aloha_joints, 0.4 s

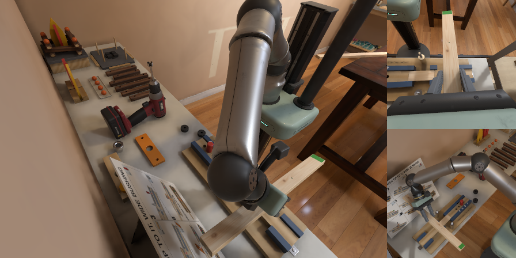R joints -12 52 28 72 11 88 29, 459 341 157, -65 18 -73, 2 97 23, 37. Torso joints 540. Base. Camera 767 380 588, -46 -52 -71, -80 60 8
[-0.216, 0.904, 0.486, 1.256, 0.188, 1.541, 0.509, 0.33, 0.540, 0.000, 0.000, 0.000]

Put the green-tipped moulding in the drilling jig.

[-0.273, 0.960, 0.506, 1.149, 0.055, 1.693, 0.329, 0.24, 0.540, 0.000, 0.000, 0.000]
